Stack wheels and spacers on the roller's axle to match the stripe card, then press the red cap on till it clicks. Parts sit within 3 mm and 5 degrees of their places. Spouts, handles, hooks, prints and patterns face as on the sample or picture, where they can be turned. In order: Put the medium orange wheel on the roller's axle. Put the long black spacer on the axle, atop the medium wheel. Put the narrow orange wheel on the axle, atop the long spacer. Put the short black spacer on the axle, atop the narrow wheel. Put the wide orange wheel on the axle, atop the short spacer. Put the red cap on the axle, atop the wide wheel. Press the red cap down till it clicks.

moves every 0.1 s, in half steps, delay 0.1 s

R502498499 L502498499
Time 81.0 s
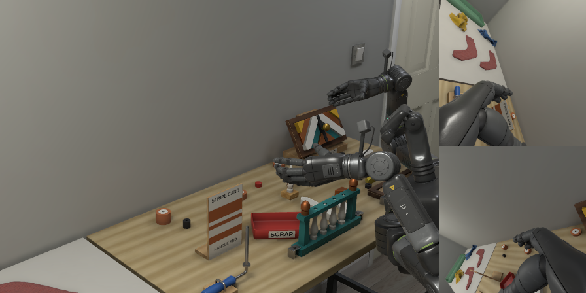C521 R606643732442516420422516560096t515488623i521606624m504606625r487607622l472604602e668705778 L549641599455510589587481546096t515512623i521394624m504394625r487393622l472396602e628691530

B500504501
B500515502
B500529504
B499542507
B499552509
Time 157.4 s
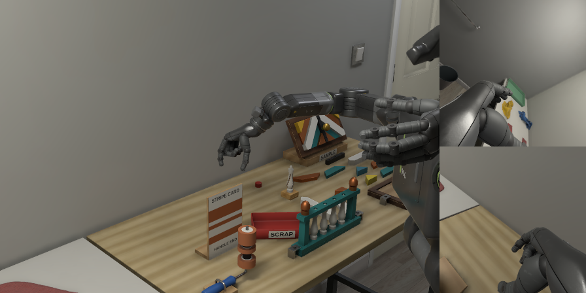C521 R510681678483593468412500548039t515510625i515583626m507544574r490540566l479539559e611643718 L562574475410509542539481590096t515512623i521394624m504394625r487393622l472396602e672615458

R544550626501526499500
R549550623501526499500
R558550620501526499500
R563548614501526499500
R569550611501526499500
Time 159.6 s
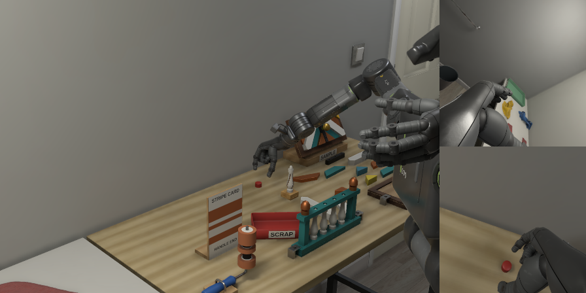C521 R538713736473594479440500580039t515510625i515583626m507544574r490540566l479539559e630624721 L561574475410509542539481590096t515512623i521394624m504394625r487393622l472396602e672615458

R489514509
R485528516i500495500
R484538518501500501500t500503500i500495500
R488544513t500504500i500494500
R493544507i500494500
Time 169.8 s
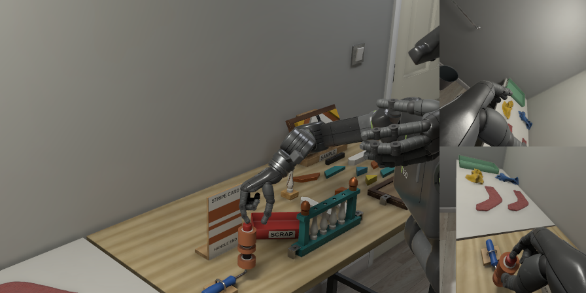C521 R523684594495594465400493496016t515523625i516566625m506543574r490540566l479539560e570663686 L562574474410509542539481590096t515512623i521394624m504394625r487393622l472396602e672615458

R496500502500500497500i497507502
Ri498507502
Ri500500499
R503500503
Ri501498499
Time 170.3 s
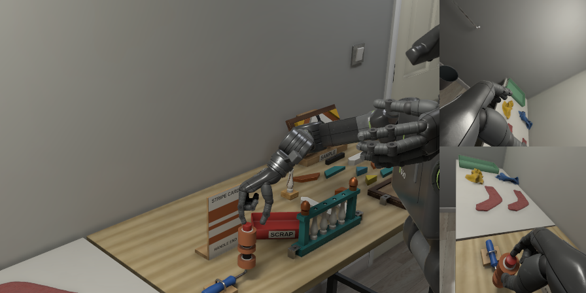C521 R522684594496594465400494496020t515523624i514573626m507543574r490540566l479539560e570663686 L561574474410509542539481590096t515512623i521394624m504394625r487393622l472396602e672615458

R500496503t500497500i501500499
R500484503t500492500i501505499
R499464504t500487500i501512499
R498438511t500484500i500516500
R494426530500506500500t500482500i500516500
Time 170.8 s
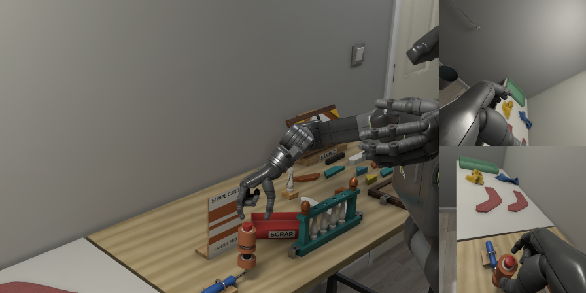C521 R522678595496594465400494496038t515511625i515585625m506543574r490540566l479539560e569660686 L561574474410509542539481590096t515512623i521394624m504394625r487393622l472396602e672615458

R492428561500516500500t501483500i500514500
R492440585500522500500t500489500
R490452592500522500500
R490464581500520500500
R492476558500514500500
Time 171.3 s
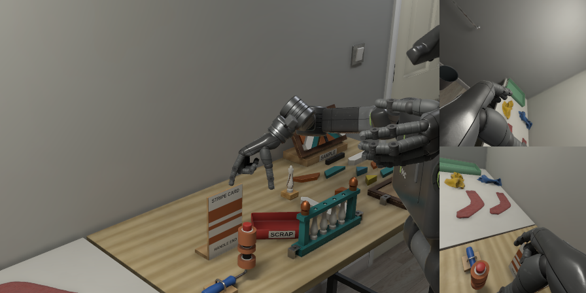C521 R521664612491594466401494511062t515494625i515599625m506543574r490540566l479539560e572652694 L561574474410509542539481590096t515512623i521394624m504394625r487393622l472396602e672615458

R494486533500508500500
R496494516
hold
hold
hold
hold
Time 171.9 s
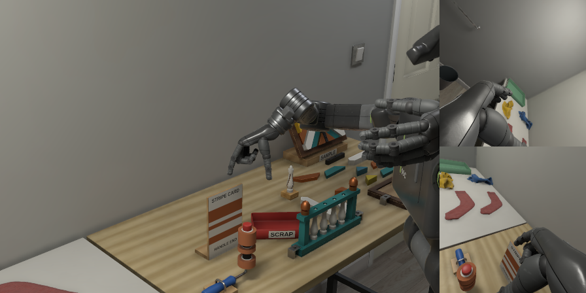C521 R520661618489594467401494516062t515494625i515599625m506543574r490540566l479539560e576649698 L561574474410509542539481590096t515512623i521394624m504394625r487393622l472396602e672615458

hold
R497500500
hold
hold
hold
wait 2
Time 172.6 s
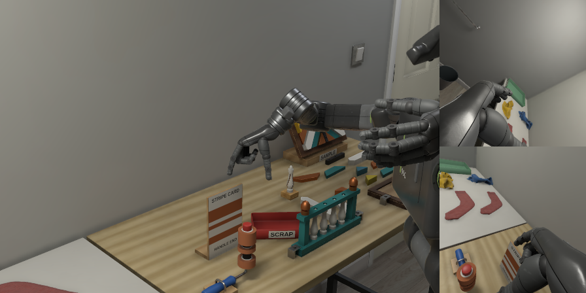C521 R520661617489594467401494516062t515494625i515599625m506543574r490540566l479539560e575649698 L561574474410509542539481590096t515512623i521394624m504394625r487393622l472396602e672615458

hold
hold
hold
hold
hold
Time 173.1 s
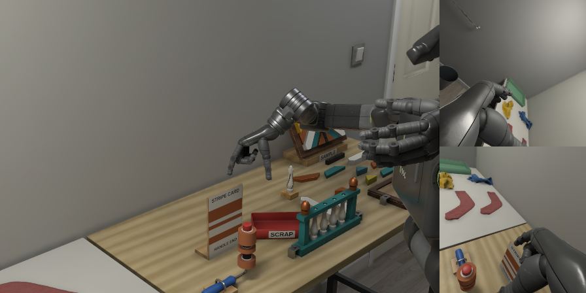C521 R520661617489594467401494516062t515494625i515599625m506543574r490540566l479539560e575649698 L561574474410509542539481590096t515512623i521394624m504394625r487393622l472396602e672615458

done
